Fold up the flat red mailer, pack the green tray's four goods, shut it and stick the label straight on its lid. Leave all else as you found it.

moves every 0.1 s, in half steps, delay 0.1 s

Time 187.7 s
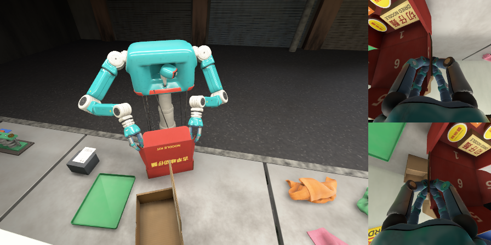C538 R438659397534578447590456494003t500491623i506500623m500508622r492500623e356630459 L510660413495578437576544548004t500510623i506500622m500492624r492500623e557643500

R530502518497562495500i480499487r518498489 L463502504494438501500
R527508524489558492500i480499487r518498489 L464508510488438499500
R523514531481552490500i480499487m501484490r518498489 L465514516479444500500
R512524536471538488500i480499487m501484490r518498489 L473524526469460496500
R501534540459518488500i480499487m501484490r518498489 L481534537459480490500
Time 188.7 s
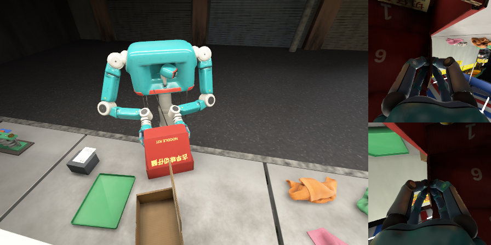C538 R441671413511534407565426481003t500491623i506500623m500508622r492500622e367651483 L499672425535534413547574548004t500510623i506500622m500492623r492500623e538656514

R496520509i480498486m501485490r517497489 L499520512m499520487
Rt500511494i485498491m501490495r512497494 Lm499520487
Ri485498491m502491495r512497494 Lm498520487
Rt500513493i483498489m502488493r514497492 Lm498520487
Rt501515491i480498486m502485490r517497489 L500498500499500498500m498520487e509492479
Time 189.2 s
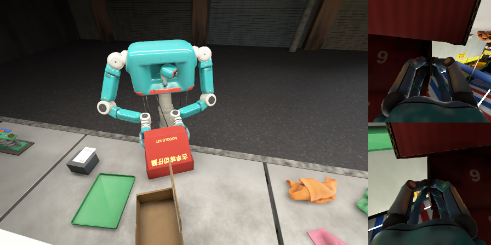C538 R440676415516520403564424495004t500491624i506500623m500508623r492500623e364652487 L499677428533520408554576536004t500509623i506500622m500492623r492500623e540656517

Rt501514492i482498488m502487492r515497491 Lm498520487e524480451
Rt501512493i484498490m502490494r513497493 L497498499500500500500m498520487e529468435
Rt501513492i482497488m502488493r514497491 Lm498520487e524462431
Rt501515492i480497487m502486492r516497490 Lm498520487e518458432
Rt501515491i479497486m502485491r517496489 L498500501m498520487e512456433
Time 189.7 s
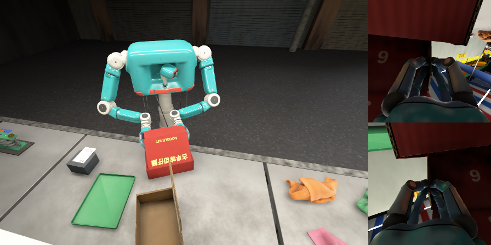C538 R440676415515520403564424495004t500491623i506500623m500508622r492500623e364652487 L499677428533519408554576535003t500509623i506500622m500492623r492500623e546650505

Rt501515491i479497486m502485491r517496490 Lm498520487e506454434
Rt501515491i479497486m502485491r517496490 Lt499487492m498520487e500452436
Rt501515491i479497486m502485491r517496490 Lt499489493i487500492m498518489r517500490e493452440
Rt501514492i481497487m502487493r515496491 L501498502t500495497i494500497m499508496r508500496e495466460
Rt501512493i483497489m502491495r512496493 L503498501t500501500i501500500m500499500r499500500
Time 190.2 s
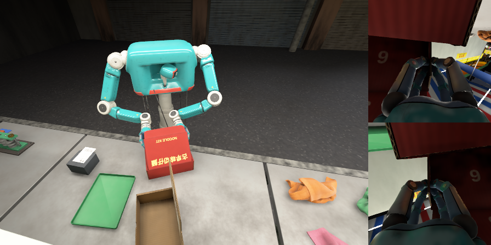C538 R440676415515520403564424495003t500491624i506500623m500508622r492500623e364652487 L499677427533519408554576535004t500509622i507500622m500492623r492500623e547638488

Rt501513492i481497488m502489493r514496492 L504498503t500502500i502500500m500498500r498500500
Rt501513493i482497489m502490494r513496493 L504498503t500503500i503500500m500497500r497500500
Rt501512493i483497489m502491495r512496493 L502498504t500503500i504500500m500497500r496500500
Rt501513492i481497488m502489494r514496492 L499496507t500510500i512500500m500488499r488500499
Rt501515491i479497486m502487492r516496490 L492498527t500521499i519500500m500480498r481500499
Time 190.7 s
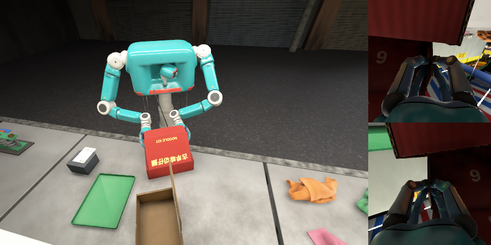C538 R440675415515520403564424495004t500491624i506500623m500508622r492500623e364652487 L500677428534519408554576536013t500514623i511500623m500488624r488500624e547636486

Rt501515491i478497485m503486492r517496490 L483502554t500530498i525500501m500475500r476500500e490510507
Rt501515491i479497485m503486492r517496490 L491504568503502501500t500529498i528500500m500473500r473500500e498508508
Rt501515491i478497485m503486492r516496490 L508504566505502502500t500516500i522500500m500479500r479500500e515508515
Rt501515491i478497485m503486492r516496490 L546502553512502501500t500505501i514500500m500487500e552496518
Rt501515491i478497485m503486492r516496490 L582496536517502502500i507500500e588476517
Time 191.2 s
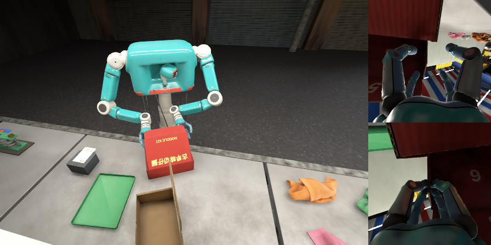C538 R440676415515520403564424495003t500491624i506500623m500508622r492500623e364652487 L500678443532523408554576537079t500549622i543500623m500456623r456500623e548638489

Rt501515491i478497485m503486492r516496490 L589472505524506503500e604446504
Rt501515491i478497485m503487492r516496490 L573442480529508503500e596422490
Rt501515491i478497485m503487492r516496490 L549418460529508503500e579410478
Rt501515490i478497484m503487492r516496490 L531406447529508503500e558404474
Rt501515490i478496484m503487492r516495490 L520400440529508503500e546400471
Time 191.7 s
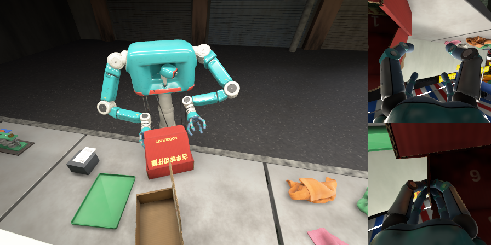C538 R440676415516520403564424495003t500491623i506500623m500508622r492500623e364652487 L519665440526545415555566552081t500548623i547500623m500453623r453500623e572623488

Rt501515490i478496484m503487492r516495490 L516400440529510503500e534400475
Rt501514492i480496486m503489494r514495492 L484414448528508501500e504422464
Rt501515491i478496484m503487492r516495490 L444432457524506503500e461450448
Rt501515491i478496484m503487492r516495490 L407458470520504503500e424482438
Rt501515491i478496484m503487493r516495491 L387482483514500501500e401504437
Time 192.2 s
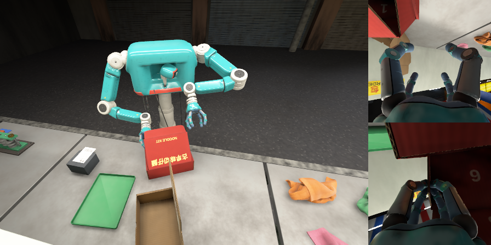C538 R440676415515520403564424495003t500491623i506500623m500508622r492500623e364652487 L513643426519565427557554562081t500548623i547500623m500453623r453500623e575600478

Rt501515491i478496484m503488493r515495491 L380496491511500503500e388516446
Rt501515491i478496484m503488493r515495491 L377500495511500503500e386512456
Rt501515491i478496484m503488493r515495491 L377504499515500503500
Rt501515491i478496484m503488493r515495491 L380512505518500504500
Rt501515491i478496484m503488493r515495491 L397516507516500505500
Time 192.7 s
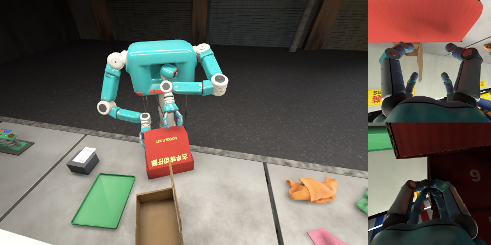C538 R440676415515520403564424495004t500491623i506500623m500508623r492500623e364652487 L479644424517575436556546569081t500548623i547500623m500453623r453500623e545602465

Rt501515491i478496484m503488493r515495491 L421514508514500504500
Rt501515491i478496484m504488493r515495491 L454506506509500504500
Rt501515491i478496484m504488493r515495491 L483500502
Rt501515491i478496484m504488493r515495491
Rt501515491i478496484m504488493r515495491
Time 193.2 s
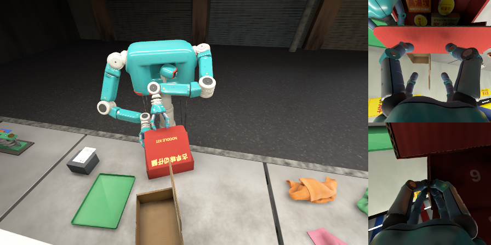C538 R440676415515520403564424495004t500491623i506500623m500508623r492500623e364652487 L465647425515581443554542573081t500548623i547500623m500453623r453500623e528605464

Rt501515491i477496483m504488493r515495491
Rt501515491i477496483m504488493r515495491
Rt501515491i477496483m504489493r515495491
Rt501515491i477496483m504489493r515494491 L502498499
Rt501515491i477496483m504489494r515494491
Rt501515491i477496483m504489494r515494491
Rt501515491i477496483m504489494r515494491
Rt501515491i477496483m504489494r515494491
R500498500t501509495i485498491m502493497r509497495 L500502500
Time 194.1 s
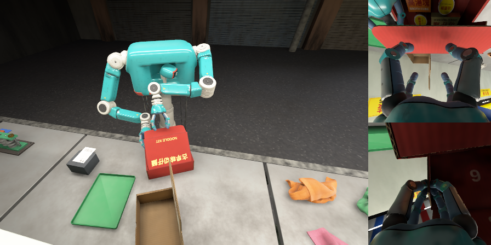C538 R440676415515520403564424495004t500491623i506500623m500508622r492500623e364652487 L465647425515581443554542573081t500548623i547500623m500453623r453500623e529605464

R499498498t500502499i497499498m500499499r502499499 L502514495504502500500
R496498497t500499500i501500500m500501500r499500500 L502522492507502501500
R495498498t500498500i502500500m500502500r498500500 L502514495
Rt500497500i503500500m500503500r497500500
R497498504t500494500i508500500m500506500r494500500
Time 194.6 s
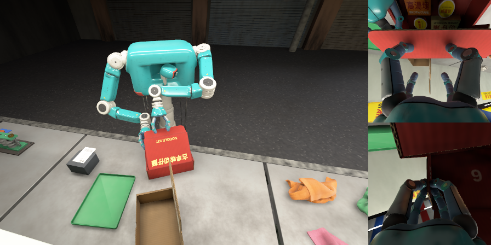C538 R439676415515520403564424495009t500488624i508500623m500510623r490500623e364652487 L465650424514583445555540574081t500548623i547500623m500453623r453500623e529606464

R494496514t500485499i518500500m500517500r485500500
R493490538t500480498i519500500m500519500r483500500 Li501500500
R489486556t500485498i514500500m500513500
R484484563500500500500t500495500
R478486552513498500500t500502500r497500500
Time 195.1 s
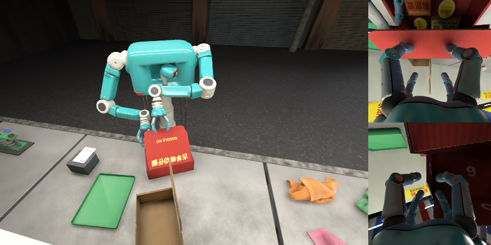C538 R437674423516520403564424494046t500468622i527500623m500527623r473500623e361652492 L465650424514583445555540574081t500548623i547500623m500453623r453500623e529606464

R464488521537494501500t500503501e454482520
R453492498556488502500 Li502500500
R457492487562484501500 L500498500
R461496482562484501500
R466500479562484501500
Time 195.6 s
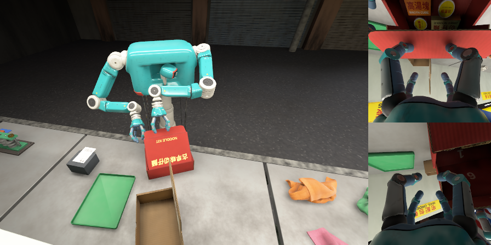C538 R428673427522553418566430473044t500471623i529500623m500529623r471500623e348645491 L465650424514583445555540574081t500548623i547500623m500453623r453500623e529606464

R480506470560480498500
R495512457559478491500
R506516447558478490500
R511516440557476488500e527462427
R515518438556476486500e550488437
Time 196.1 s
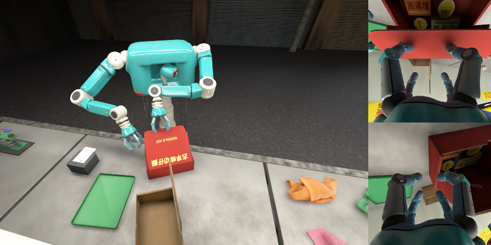C538 R425677416538587468572451451044t500471623i529500623m500529623r471500623e341626469 L465650424514583445555540574081t500548623i548500623m500453623r453500623e529606464

R521520441552476486500e571500438
R526522443546478489500
R530524455534484491500
R536526470516492496500
R527522483
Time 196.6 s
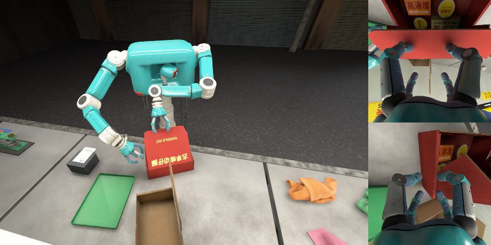C538 R432683402550586512576463447044t500471623i529500623m500529623r471500623e360624453 L465650423514583446554540574081t500548623i548500623m500453623r453500623e529606464

R511510494
hold
Li499500500
hold
hold
hold
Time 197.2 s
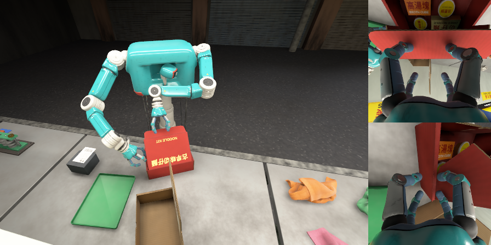C538 R434686400549586513576464447044t500471623i529500623m500529623r471500623e366625450 L465650424514583446554540574081t500548623i548500623m500453623r453500623e529606464

R500500500
hold
hold
hold
R504508503
R507520505
